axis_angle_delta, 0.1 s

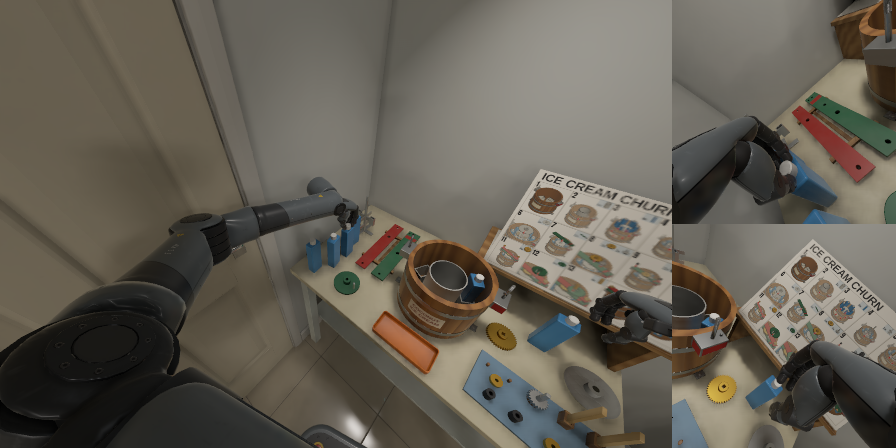R 537 -410 264, 0 0 -100, 100 -1 0, 26, tips 17 25 124, 25 68 124, 6 68 124, -13 40 67. L 724 240 164, 1 -1 -100, -92 40 -1, 13, tips 16 -30 123, 25 -62 124, 6 -57 124, -13 -40 62. Base. Camera 127 33 742, 68 29 -67, 39 -92 0

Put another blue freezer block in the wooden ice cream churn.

right gripper: 2.7; thumb: 0.0 0.0 0.0; index: 0.0 0.0 0.0; middle: 0.0 0.1 0.0; ring: 0.0 0.0 0.0
left position: 0.0 0.0 1.4; gripper: 0.0; thumb: 0.2 -1.5 -0.4; index: -0.1 0.8 -0.2; middle: 0.0 0.6 -0.2; ring: 0.0 0.0 -0.3
base: 0.0 0.0 0.0
